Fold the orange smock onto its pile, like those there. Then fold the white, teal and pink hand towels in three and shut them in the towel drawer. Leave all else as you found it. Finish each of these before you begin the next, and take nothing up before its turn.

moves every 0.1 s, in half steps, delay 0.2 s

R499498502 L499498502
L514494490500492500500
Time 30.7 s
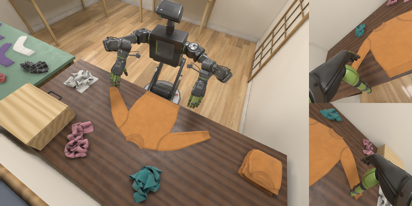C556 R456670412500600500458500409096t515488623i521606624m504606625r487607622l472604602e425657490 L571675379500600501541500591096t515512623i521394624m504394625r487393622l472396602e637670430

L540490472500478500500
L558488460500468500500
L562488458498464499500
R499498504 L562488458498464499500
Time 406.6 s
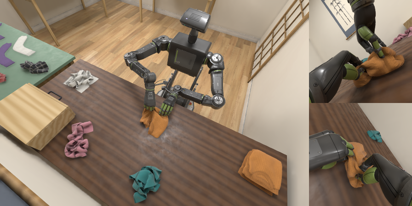C556 R507705379500600500504500400002t516536625i522553627m505553627r487547622l473549609e466672467 L525709371461561431530579553000t520453622i523439628m505449625r488453622l472451610e621691386

Lt497501499i498506496m499490500r499484501l498487501
Lt495524503i500489499m499481501r499475500l499476500
Lt495529503i503487498m500483501r500479501l500480500
Lt496530502i502486498m500481500r501489499
Lt497522500i500494499m500491500r501494499l501492499
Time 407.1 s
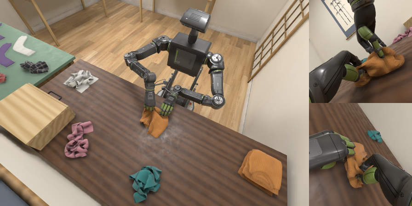C556 R507705379500600500504500400002t516536625i522553627m505553627r487547622l473549609e466671467 L525709370461561431530579553021t516469624i521431626m504434625r487431622l471431610e621691386

Lt498515499m500495500
hold
Lt500503499i500499500m500499500r500501500l501500500
Lt501485500i500503500m500501500r500504500l501504500
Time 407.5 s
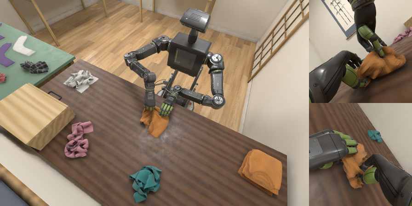C556 R507705379500600500505500400002t516536625i522553626m505553627r487547622l473549609e466672467 L525709370461561431530579553050t514490623i521425625m504425625r488425621l472423609e621691386

Lt503468496i500511498m500505499
Lt504456489i499519496m501510498l500503500
Lt504464487i499518495m501510497r500502500l500502500
Lt502483494i500511497m500509498r500506500l500506500
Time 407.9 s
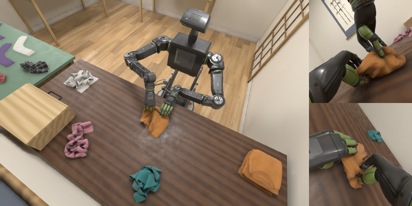C556 R507705379500600500505500400002t516536625i522553626m505553627r487547622l473549609e466672467 L525709370461561431530579553017t516464620i521435624m504429624r488429621l473427609e621691386

Lt500499501i500505499m500504500r500507500l500507500
Lt499506504i500502501m500501502r500507500l500507500
Lt499508504m500501502r500505500l500505500
Lt499508504i500501501r500504500l500504500
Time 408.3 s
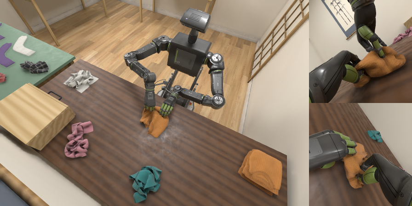C556 R507705379500600500505500400002t516536625i522553626m505553627r487547622l473549609e466672467 L525709370461561431530579553005t517457619i521437624m504436624r488436621l473433609e621691386

Lt499506502r500503500l500504500
Lr500503500
Lt500503501m500501500l500503500
Lr500502500
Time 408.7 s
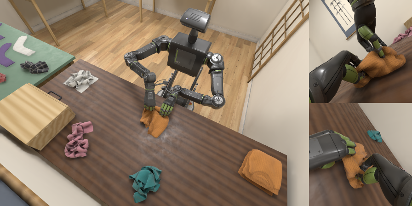C556 R507705379500600500505500400002t516536625i522553626m505553627r487547622l473549609e466672467 L525709370461561431530579553013t515465623i521438625m504437625r488441622l473439609e621691386

Lt500502501
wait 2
L507498507t500501500
L514498515
L518498520501498498500i500499500
L518496523
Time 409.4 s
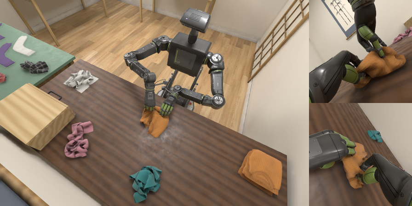C556 R507705379500600500505500400002t516536625i522553626m505553627r487547622l473549609e466672467 L526709371461561431530579553015t515468624i521438625m504438625r488442622l472440609e622692386

L516492522
L519490518501502498500
L523482512506508495500
L528472505511514491500e545462488
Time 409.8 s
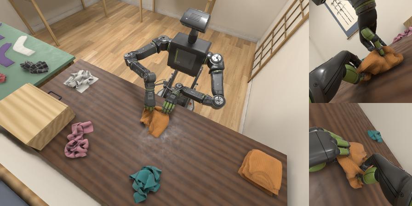C556 R507705379500600500505500400002t516536625i522553626m505553627r487547622l473549609e466672467 L529708375462562431530579554016t515468624i521437625m504438625r488442622l472440609e623692386

R502498501 L532466503514516488500e557452486
L533466502517518487500e560450491
L533466502517518487500
L532464500515518489500t499513501i500489501m500488501r500484500l500488500
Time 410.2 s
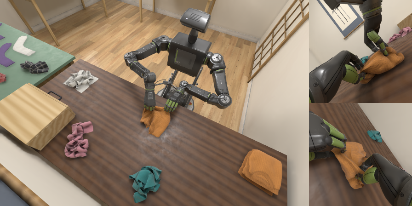C556 R507705379500600500505500400002t516536625i522553626m505553627r487547622l473549609e466672467 L534704377460569439539573557016t516468624i521437625m504438625r488442622l473440609e632686384

L530466499515518489500
L528468495517516487500t500511500m500490500l500489500
L522470486517516483500r500494500l500491500
L516474477517516480500
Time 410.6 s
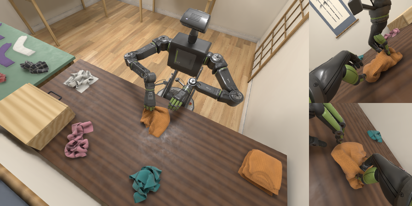C556 R507705379500600500505500400002t516536625i522553626m505553627r487547622l473549609e466672467 L541697377460579454553561559033t515477625i521429626m504429626r487431622l472432610e645676384

L513476472516516477500
L509478470516516477500
Re500498500 L509478470516514477500e508456503
L510478468518514478500e503458502
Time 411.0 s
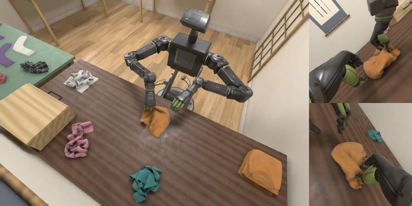C556 R507705379500600500505500400002t516536625i522553626m505553627r487547622l473549609e466672467 L545692373467589468568545558040t515481624i521426626m504426625r487425622l472423610e653666386

L509478470518516478500
L509478470516516477500
L508478469516516477500
L507480473515514479500
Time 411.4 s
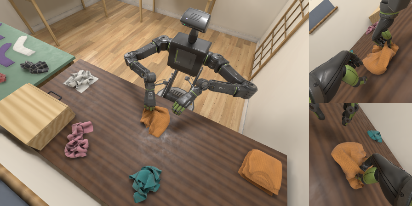C556 R507705379500600500505500400002t516536625i522553626m505553627r487547622l473549609e466671467 L548688365482597485581523554040t515481624i521426626m504426625r487425622l472423610e653656386

L505486486509510487500
hold
L500498503
hold
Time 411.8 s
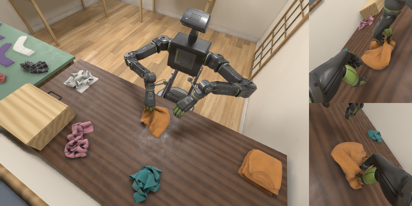C556 R507705379500600500505500400002t516536625i522553626m505553627r487547622l473549609e466671467 L550685360493600496588508548040t515481624i521426626m504426625r487425622l472423610e649653385

hold
R499498502
hold
L498500503
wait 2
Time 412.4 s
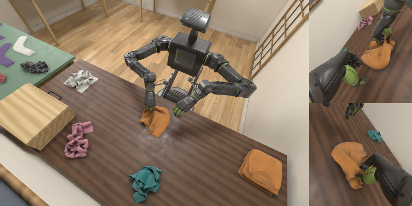C556 R507705379500600500505500400002t516536625i522553626m505553627r487547622l473549609e466671467 L550685361493600495587509548040t515481624i521426626m504426625r487425622l472423610e649653385

hold
L485512514499500504500t500511500i500488499m500488500r500489500l500489500
L470528525497498508500t500513500i500487499m500487500r500487500l500487499
L463536530496500509500i500489500
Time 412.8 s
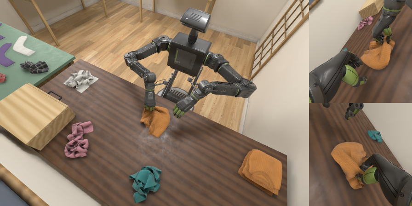C556 R507705379500600500505500400002t516536625i522553626m505553627r487547622l473549609e466671467 L549685361492600495587509548040t515481624i521426626m504426625r487425622l472423610e649653385

L462536532495500511500l501497499
L462534529495500511500l500499500
L466532527496500509500e482514494
L479520519497500505500
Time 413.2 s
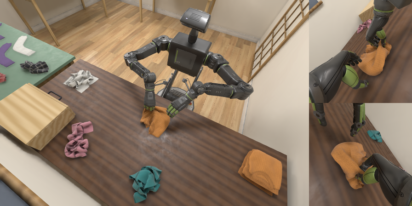C556 R507705379500600500505500400002t516536625i522553626m505553627r487547622l473549609e466671467 L541693367485599492586517548065t515493624i521413626m504413625r487412622l473410609e646657384

hold
hold
hold
hold
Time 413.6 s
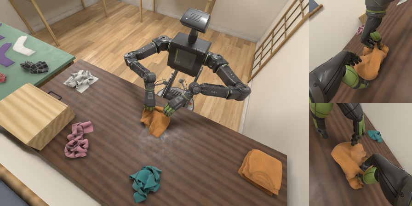C556 R507705379500600500505500400002t516536625i522553626m505553627r487547622l473549609e466671467 L537697370482598490586520547066t515494624i521413626m504413625r487412622l472410609e643659383

hold
L500496500
hold
hold
L502498501
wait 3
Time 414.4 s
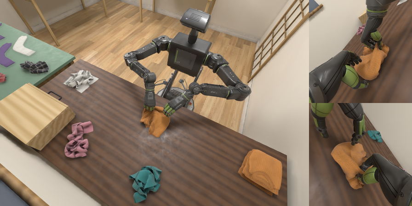C556 R507705379500600500505500400002t516536625i522553626m505553627r487547622l473549609e466671467 L537697369482598490586520547066t515494624i521413626m504413625r487412622l472410609e644659383

L500514503
L498528503
L498536503
L500534503
L500534503
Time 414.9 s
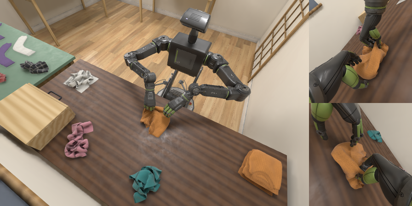C556 R507705379500600500505500400002t516536625i522553626m505553627r487547622l473549609e466671467 L537700369482598490586520547066t515494624i521413626m504413625r487412622l472410609e644661383

L499534502499500502500
L498534503
L499532504
L500520503
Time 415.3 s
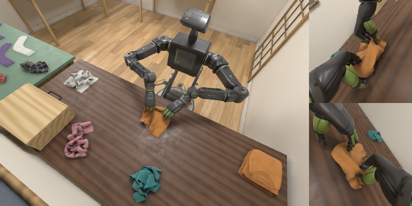C556 R507705379500600500505500400002t516536625i522553626m505553627r487547622l473549609e466671467 L537708369482598490586521547066t515494624i521413626m504413625r487412622l472410609e644665383

hold
hold
hold
hold
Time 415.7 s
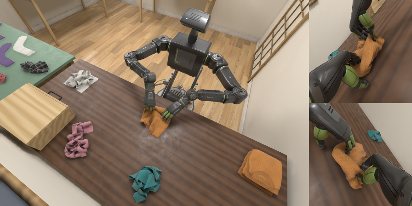C556 R507705379500600500505500400002t516536625i522553626m505553627r487547622l473549609e466671467 L537712370481598490586521547066t515494624i521413626m504413625r487412622l472410609e644668383

Li500499499
Lt500493500i500503499m500505500r500505500l500505500
Li500504500
Li500506500m500505500r500505500l500505500
Lt500495500i500506500m500505500r500505500l500505500
Lt500496500i500505500m500505500r500505500l500505500
Lt500496500i500505500m500505500r500505500l500505500
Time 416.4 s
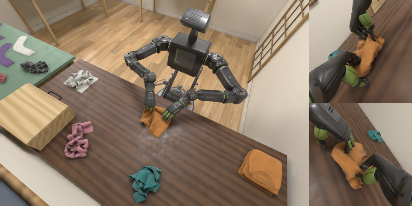C556 R507705379500600500505500400002t516536625i522553626m505553627r487547622l473549609e466671467 L537712370481598490586521547056t515487624i521417625m504417625r487417622l472416609e644668383

Lt500496500i500505500m500505500r500505500l500505500
Li500505500m500505500r500505500l500505500
Lt500497500i500505500m500505500r500505500l500505500
Lt500497500i500504500m500505500r500505500l500505500
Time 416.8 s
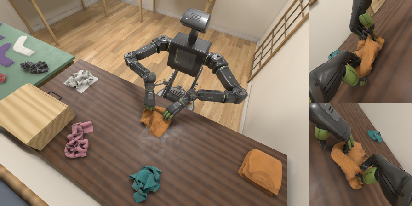C556 R507705379500600500505500400002t516536625i522553626m505553627r487547622l473549609e466671467 L537712370481598490586521547045t515482624i521423625m504423625r487424622l472423609e644668383

Lt500497500i500505500m500505500r500505500l500505500
Lt500497500m500505500r500505500l500505500
Lt500496500i500505500m500505500r500505500l500505500
Li500505500m500505500r500505500l500505500
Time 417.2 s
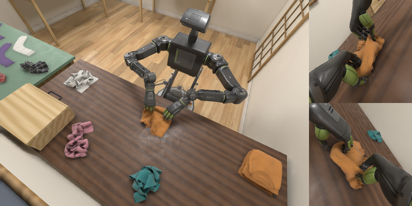C556 R507705379500600500505500400002t516536625i522553626m505553627r487547622l473549609e466671467 L537712370481598490586521547037t515479624i521427625m504429625r488430622l472429609e644668383

Lt500496500i500505500m500505500r500505500l500505500
Lt500496500i500505500m500506500r500505500l500505500
Li500505500m500506500r500505500l500505500
Lt500496500i500506500m499506499r500506500l500505500
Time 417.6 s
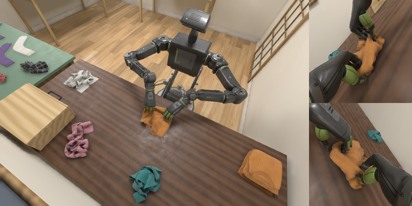C556 R507705379500600500505500400002t516536625i522553626m505553627r487547622l473549609e466671467 L537712370481598490586521547029t515476624i521431626m505433626r488435622l472435609e644668383

Lt500496500i500506499m499506499r500506500l500505500
Lt499496500i500507499m500506499r500506500l500505500
Lt499495500i500506500m500505500r500506500l500505500
Lt499495500m500505500r500506500l501505500
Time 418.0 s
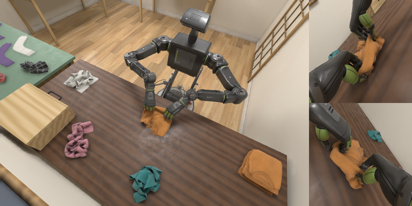C556 R507705379500600500505500400002t516536625i522553626m505553627r487547622l473549609e466671467 L537712370481598490586521547018t516471624i521436625m504440625r487443622l472441609e644668383

Lt500495500i500506500m500505500r500506500l501505500
Lt500494500i500508499m500506499r500506499l500505500
L500500503t500493500i500508499m500507499r500505499l500505500
Lt500493499i500508499m500507499
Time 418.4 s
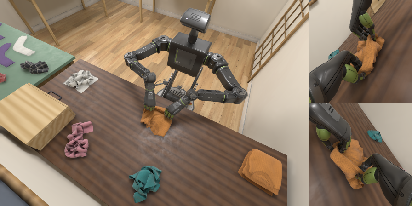C556 R507705379500600500505500400002t516536625i522553627m505553627r487547622l473549609e466671467 L537712370481598490586521547011t515468625i521441626m504444626r487450622l472448609e644668383

Lt500491499i500508499m500507499
Lt500496499i500504499m501508499
Lt502478493i499512495m501507496
Lt504462483i498521491m501512493
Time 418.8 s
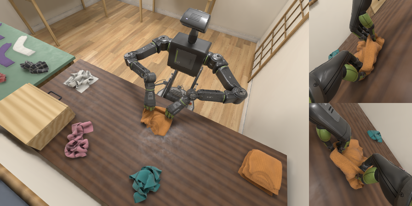C556 R507705379500600500505500400002t516536625i522553627m505553627r487547622l473549609e466671467 L537712370481598490586521547007t515467626i522444627m503447627r487453621l472451609e644668383

Lt506451473i497527487m501515491
Lm502515492
hold
Li498528486m501516491
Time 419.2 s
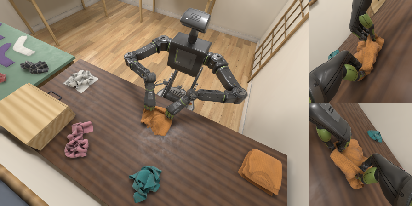C556 R507705379500600500505500400002t516536625i522553627m505553627r487547622l473549609e466671467 L537712370481598490586521547003t514464625i519444627m504447627r487453621l472451609e643668383

hold
Li497529486m503516491
hold
hold
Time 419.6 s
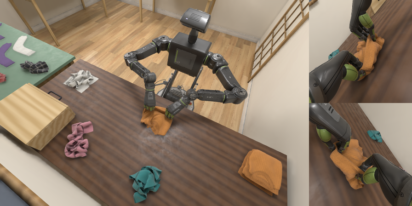C556 R507705379500600500505500400002t516536625i522553627m505553627r487547622l473549609e466671467 L537712370481598490586521547003t516463625i522444627m504447627r487453621l472451609e643668383

Lt506454473
Lt506453473m504516492
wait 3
Li497529486
hold
Lm503517491
hold
Li497530486
hold
hold
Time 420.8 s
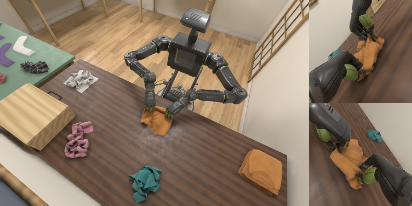C556 R507705379500600500505500400002t516536625i522553627m505553627r487547622l473549609e466671467 L537712370481598490586521547002t516463625i521445627m503448627r487453621l472451609e644668383

Lt506452473
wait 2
R500494503497498498500 L498488499502502497500
R501490506496496499500 L495476497503504495500
R503488507496494499500 L493470495502504494500
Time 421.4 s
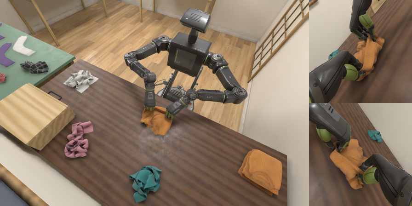C556 R507705379500600500505500400002t516536625i522553627m505553627r487547622l473549609e466671467 L537712370481598490586521547002t516464626i522446627m503448627r487453621l472451609e643668383

R503486507496494499500e499500502 L495468497502504494500e487472498
R501486506496496499500e497500505 L495466497502506494500
R499484504494496498500 L493466495502506494500
R499476502494496498500 L493464493502504497500
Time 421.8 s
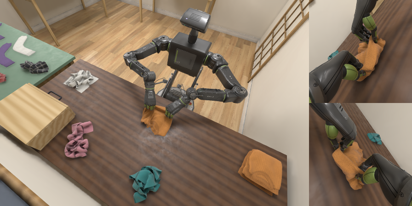C556 R508703380500600497508497400002t516536625i522553626m505553627r487547622l473549609e464672469 L536706368486599493588516545002t516464626i522446627m503448627r487453621l472451609e641662382

R498470499496496499500 L491462491
R498466496497496500500 L494462491500504500500
R496464495497496500500 L495460489
R496462495496496499500 L494460488500504500500
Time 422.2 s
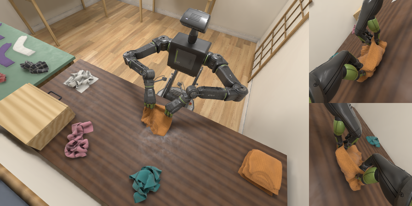C556 R507698379501600493511493401002t516536625i522553627m505553627r487547622l473549609e464670470 L534699367488599495590514542002t516464626i522446627m503448627r487453621l472451609e638658382

R496462495496496499500 L493460490
R496462495497496500500 L493458490500504500500
R496460495497496500500 L494456491
R496454495496498499500 L496454492499502502500e489474502
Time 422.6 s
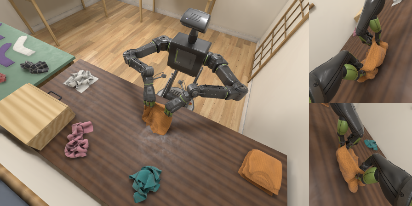C556 R506691378502600491514491401002t516536625i522553627m505553627r487547622l473549609e464668469 L533692364488599495591513540002t516464626i522446627m503448627r487453621l472451609e637656382

R495448497494500498500 L497448493e489476502
R495442497 L496444495499500502500e490476503
R496442495496500499500 L496444495499500502500
R496440495494500501500 L497444493499500502500
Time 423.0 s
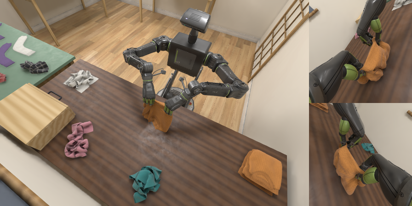C556 R505682376502599488515488402002t516536625i522553627m505553627r487547622l473549609e465664468 L532682362487599495591514538002t516464626i522446627m503448627r487453621l472451609e635652383

R496442495494500501500 L496442495499500502500
R496440495496500499500 L496442495498500503500
R495446497496500499500 L498446496
R498466499e505482496 L498466499
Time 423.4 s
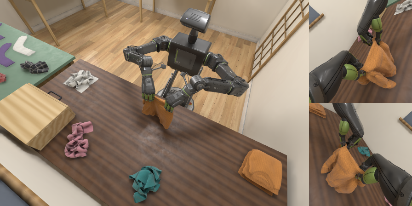C556 R504668375502599484515484402002t516536625i522553627m505553627r487547622l473549609e467657466 L530669360485599494591516538002t516464626i522446627m503448627r487453621l472451609e632646383

R500486500e500488503
R499496502498500499500e499498502
R500498503 L502498501
hold
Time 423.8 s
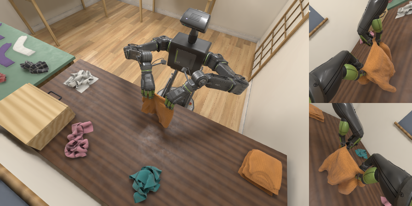C556 R504662374503598483515483403002t516536625i522553627m505553627r487547622l473549609e467654466 L530663359484599494591517538002t516464626i522446627m503448627r487453621l472451609e631644384

hold
hold
hold
hold
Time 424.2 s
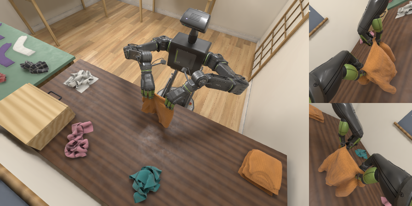C556 R504662374503598482515482403002t516536625i522553627m505553627r487547622l473549609e467654466 L530663359484599494591517538002t516464626i522446627m503448627r487453621l472451609e631644384

hold
hold
hold
hold
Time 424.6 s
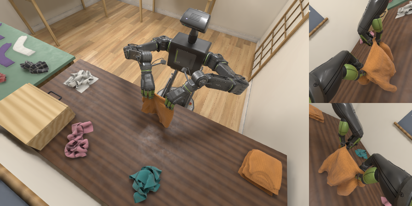C556 R504662374503598482515482403002t516536625i522553627m505553627r487547622l473549609e467654466 L530663359484599494591517538002t516464626i522446627m503448627r487453621l472451609e631644384

hold
hold
hold
hold
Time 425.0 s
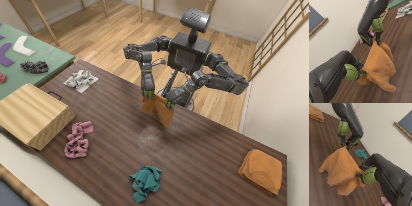C556 R504662374503598482515482403002t516536625i522553627m505553627r487547622l473549609e467654466 L530663359484599494591517538002t516464626i522446627m503448627r487453621l472451609e631644384

hold
hold
hold
hold
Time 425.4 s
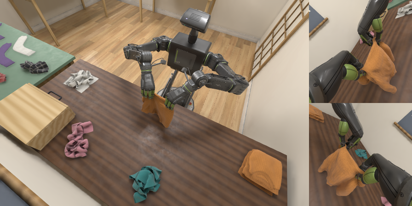C556 R504662374503598482515482403002t516536625i522553627m505553627r487547622l473549609e467654466 L530663359484599494591517538002t516464626i522446627m503448627r487453621l472451609e631644384

hold
hold
hold
hold
